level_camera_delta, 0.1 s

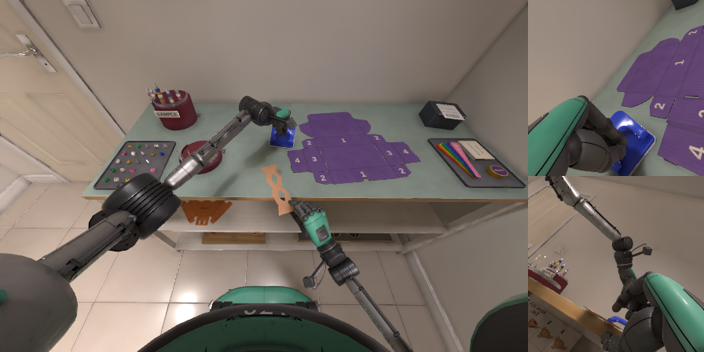R 91 518 267, -50 34 80, -18 -94 29, 17, tips 15 25 124, 15 69 125, 6 44 74, -10 40 66, -21 39 59. L 71 424 535, 15 97 19, -53 24 -81, 0, tips 13 -40 124, 21 -49 125, 4 -50 125, -12 -51 122, -27 -53 109. Base. Head 0 46. Camera 1302, 0 79 61, 100 0 0

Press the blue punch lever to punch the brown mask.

R500500500500500500501t500500500i500500500m500500500r500500500l500500501 L504495539507509496500t501497499i500499500m500501500r500500500l500500500 B500500500 E500500
